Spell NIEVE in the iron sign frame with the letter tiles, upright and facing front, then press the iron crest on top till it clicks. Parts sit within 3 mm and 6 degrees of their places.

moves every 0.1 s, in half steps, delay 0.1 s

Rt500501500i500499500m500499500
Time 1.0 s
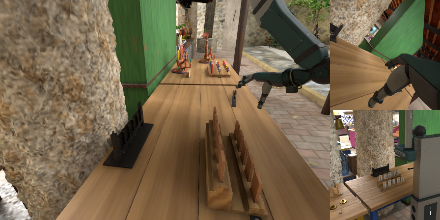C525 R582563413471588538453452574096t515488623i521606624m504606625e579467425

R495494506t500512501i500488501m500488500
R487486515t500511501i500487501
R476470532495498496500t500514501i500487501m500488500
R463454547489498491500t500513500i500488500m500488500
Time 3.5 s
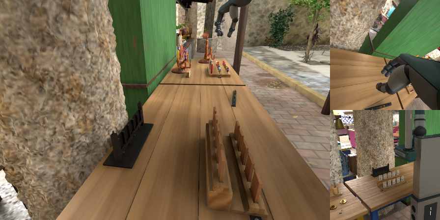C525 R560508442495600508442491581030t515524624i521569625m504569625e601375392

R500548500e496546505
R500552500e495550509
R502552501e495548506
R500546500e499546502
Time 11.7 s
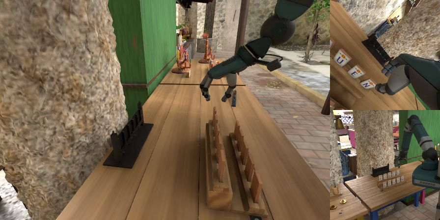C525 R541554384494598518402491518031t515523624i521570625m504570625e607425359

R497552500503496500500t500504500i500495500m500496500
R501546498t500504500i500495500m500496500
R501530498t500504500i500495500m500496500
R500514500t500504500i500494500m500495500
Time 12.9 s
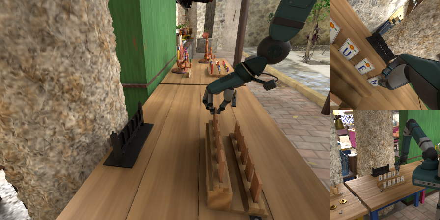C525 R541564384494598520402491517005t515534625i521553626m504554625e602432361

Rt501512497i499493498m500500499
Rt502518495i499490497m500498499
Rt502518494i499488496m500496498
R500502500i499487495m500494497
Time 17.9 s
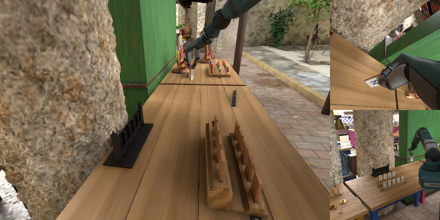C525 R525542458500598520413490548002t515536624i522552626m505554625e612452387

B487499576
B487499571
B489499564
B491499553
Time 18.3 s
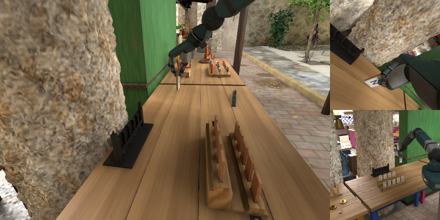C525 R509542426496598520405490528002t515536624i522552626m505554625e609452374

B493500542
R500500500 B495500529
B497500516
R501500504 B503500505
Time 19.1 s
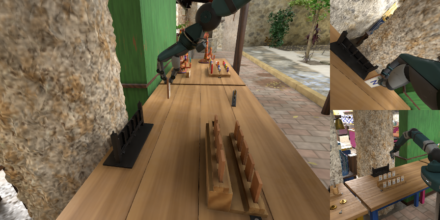C525 R499542404494598519403490520002t515536624i522552626m505554625e602452361

B559500497
B564500496
B565500496
B562500495
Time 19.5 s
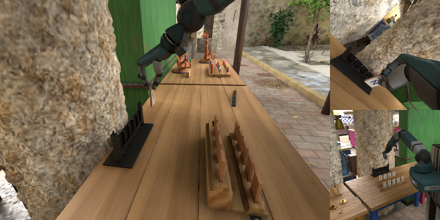C525 R483542386494598519403490521002t515536624i522552626m505554625e586452342

B556500496
B547500496
B536500498
B523500498
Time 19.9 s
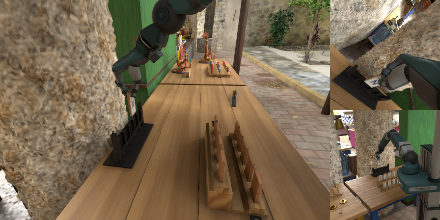C525 R470543372495598520403490522002t515536624i522552626m505554625e574452327

hold
hold
hold
hold
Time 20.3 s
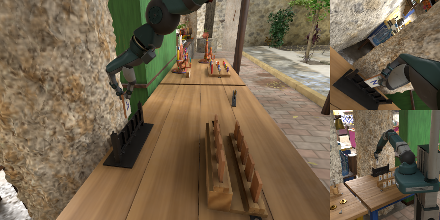C525 R469542371495598519403490522002t515536624i522552626m505554625e572452325

hold
hold
hold
R491504497
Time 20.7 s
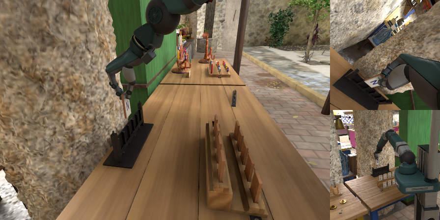C525 R469542371495598519403490522002t515536624i522552626m505554625e572452325

R478510490500498500500
R465524484498498501500
R460536481497500503500
R472548486
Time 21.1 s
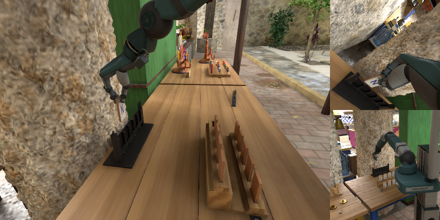C525 R463547368494598518403490521002t515536624i522552626m505554625e569460325

R487550494
R497540499
R500526500
hold
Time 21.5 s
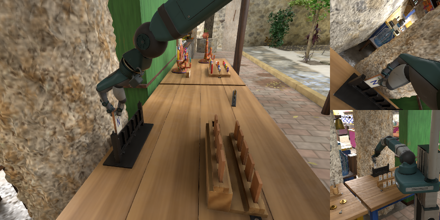C525 R461556367493598517403490522002t515536624i522552626m505554625e567468325

hold
R500500500
Rt504516495i498487495m500494497
hold
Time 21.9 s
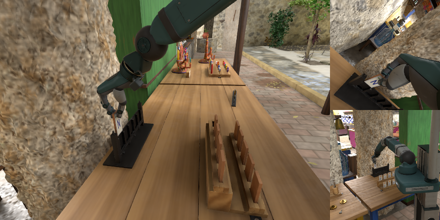C525 R461556367493598518403489522002t515536624i522552626m504554625e567468325

hold
hold
R502502499
R502506499
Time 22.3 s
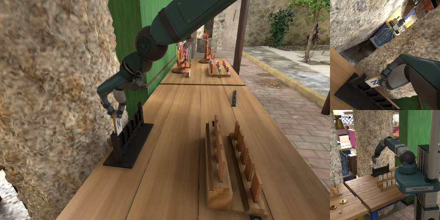C525 R461556367493598518403489522002t516535625i521552626m504553625e567468325

R500510500
R500512500
R500512500
R500510500
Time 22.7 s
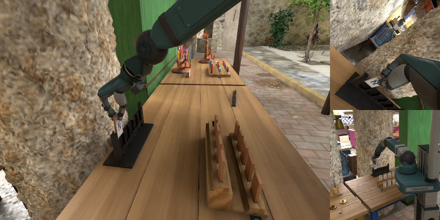C525 R461559367493598518403489522002t516535625i521552626m504553625e566470325

R500510500
R499510498502498499500
R499510498
R499512498
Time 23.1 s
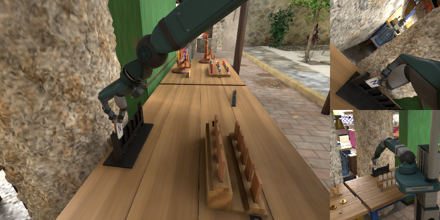C525 R461561367493598518403490521002t516535625i521552626m504553625e566471325

R500512500
R500510500502498499500
R500508500
R499510498
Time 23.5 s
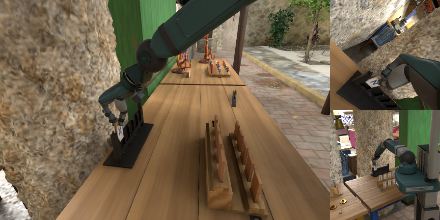C525 R461563367493598519402490520002t516535625i521552626m504553625e566473325

R499512498
R499512498502498499500
R500510500
R500510500
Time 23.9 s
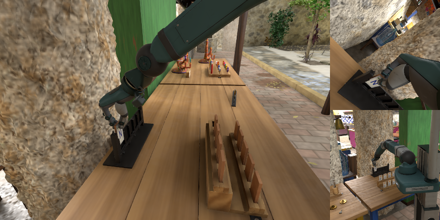C525 R461566367494598520402490519002t516535625i521552626m504553625e566475325

R500510500
R500512500t502517494m500496497
R500512500
R502510499
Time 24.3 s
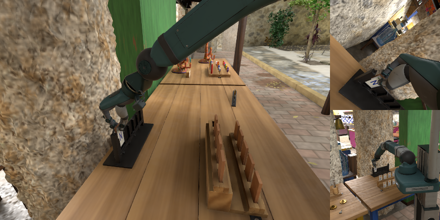C525 R461568367494598519402490519002t515536625i521552626m504554624e565478325

R500510500
R500510500
R500512500
R500508500
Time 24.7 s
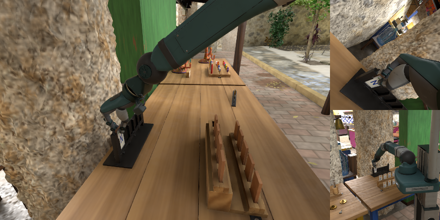C525 R461570367494598519402490519002t515536625i521552626m504554624e565480325

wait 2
Rt502513496i499491496m500497499
Rt501504499i500497499m500499500
R500498500t500499500i500501500m500501500
R500496500t500497500i500503500m500503500
R500486500t500495500i500505500m500505500
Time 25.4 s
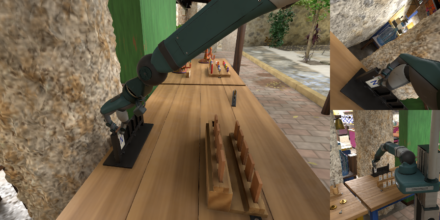C525 R461571367493598520402490519005t515534625i522553626m504555625e565480325

R502470499t500486499i501522500m500515500
R502446499t500490499i499517499m500512500
R509426501t500494500i499510499
R535424503500504500500
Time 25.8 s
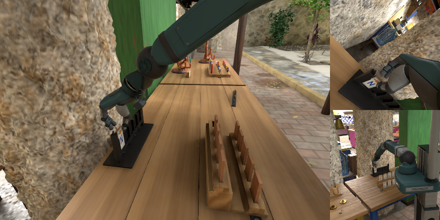C525 R461563367493598520402489519031t515523624i522570626m504568625e566470325

R565438506498506501500t500501500
R590466511497508499500i500499500
R603492512497510499500
R607506513496512499500
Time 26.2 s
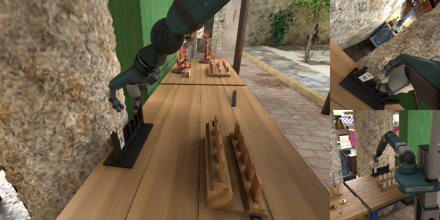C525 R475552368494598519403489523030t515524624i521570625m504569625e574449326

R610508514496514499500
R612508514496514499500
R610508514496516499500
R610508514496516499500
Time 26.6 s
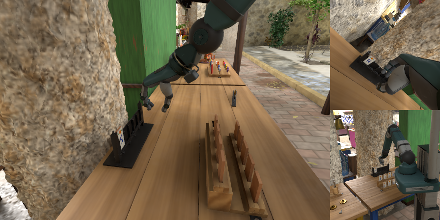C525 R498553371494598517406489533030t515524624i521569625m504569625e582437327

R611508516496518499500
R611508516496518499500
R610508514496518499500
R606508514496518499500
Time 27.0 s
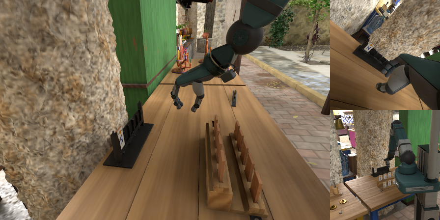C525 R521555373496599515411489545030t515524624i521569625m504569625e590430330

R599508514497516499500
R586506512497514499500
R569506511499512498500
R547504510500508500500
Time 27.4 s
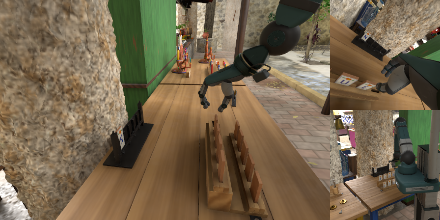C525 R540556375497599513417490555030t515524624i521569625m504569625e596426332

R532502506
R516502503499502498500
R507500502
hold
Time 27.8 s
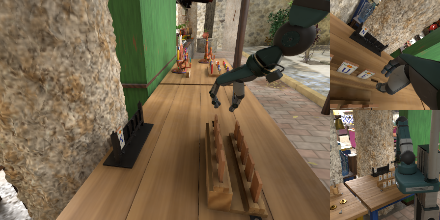C525 R545557376498599513418490557030t515524624i521569625m504569625e598425333

hold
B500500501
B498500508
B494500523
R500500500 B489500540
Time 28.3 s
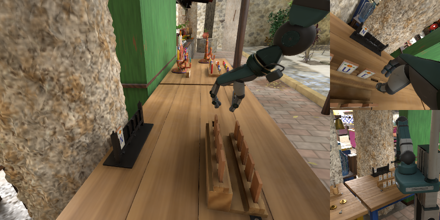C525 R545556375498599513418491556030t515524624i521569625m504569625e598425332

R500500500 B485499554
B482499565
R500500498 B480499571
B480499572
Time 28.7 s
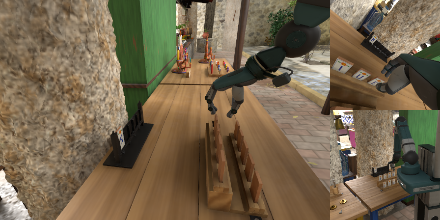C525 R538557361496599513410491542030t515524624i521569625m504569625e598425328

B481499570
B483499563
B486499552
B489499537
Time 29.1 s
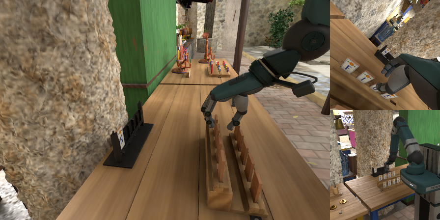C525 R534557344493599512403491523030t515524624i521569625m504569625e598425323

R500500500 B494500520
hold
R500500500
hold
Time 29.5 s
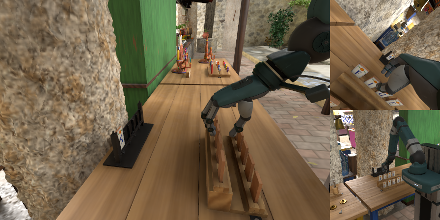C525 R533557340493599511402491518030t515524624i521569625m504569625e599425322

R500500502
hold
hold
hold
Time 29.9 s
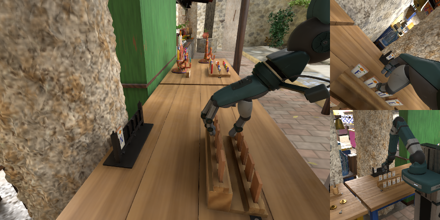C525 R533557340493599511402491519030t515524624i521569625m504569625e599425322

R498508502t500504500i500495500m500496500
R496518502502498500500
R496528502t500504500i500495500
R496534500502498500500t500504500i500495500m500496500
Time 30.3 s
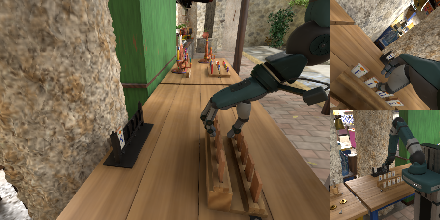C525 R533559340493599512402490518023t515527624i521565625m504565625e596428323

R498530500i500495500m500496500
R500520500t500504500i500495500m500496500
Rt500504500i500495500m500496500
Rt500504500i500495500m500496500
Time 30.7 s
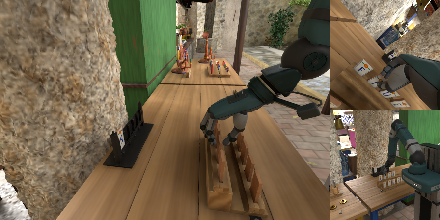C525 R532564340492599513402490517014t515531624i521560625m504561625e593432324

R500500500t500504500i500494500m500496500
Rt500504500i500494500m500496500
Rt500504500i500494499m500496500
Rt500499500i500499499m500496500
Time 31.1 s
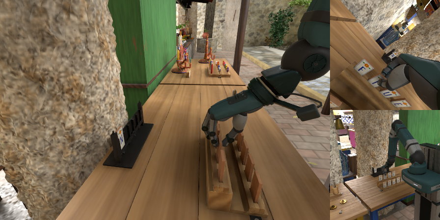C525 R532564340492599513402490517005t515535624i521554626m504556625e593432324

Rm500496500
Rt500503499i500497499m500501500
Rt501510497i500494498m500500499
Rt501516495i499490497m500498498
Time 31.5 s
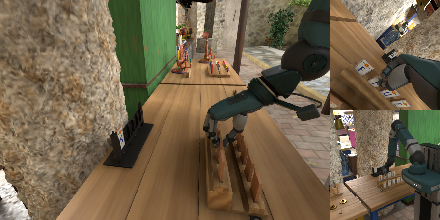C525 R532564340492599513402490517005t515534624i521553625m504554625e593432324

Rt502518495i499489496m501495498
Rt501516495i498488496
hold
R500502500500498498500i499488495
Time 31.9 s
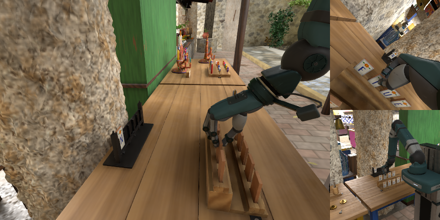C525 R532564340492599513402490517002t515537624i521553626m505555625e593432324

Rt502515495
R502502500500500500500
hold
hold
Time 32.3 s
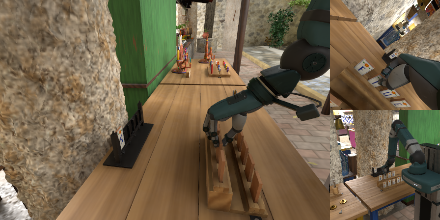C525 R532564341493599513402491517002t515536624i522553626m505554625e593432324

R500492500
R500480498
R500462498
R498446498
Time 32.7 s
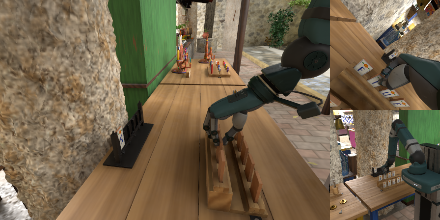C525 R532562340493599513402491517002t516536624i522553626m505554625e596428323

R492428495
R485420488500496500500
R463430472500492498500
R439448451500486498500
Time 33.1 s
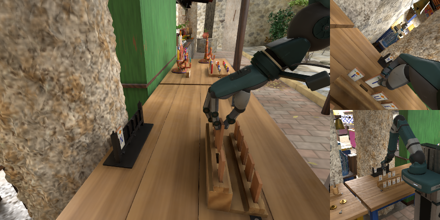C525 R530547339492599513402491515002t515536624i522552626m505554625e604419319

R420474437500484500500
R415492433500484500500
R415500431500484500500
R415500429500486502500
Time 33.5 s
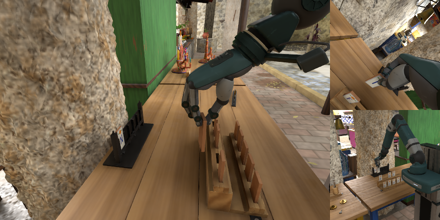C525 R514542326492599512400492504002t515536624i522552626m505554625e599423313

R415500429498486502500
R415502429498486502500t503516495i498488495
R415502429500488502500
R415500429500488502500
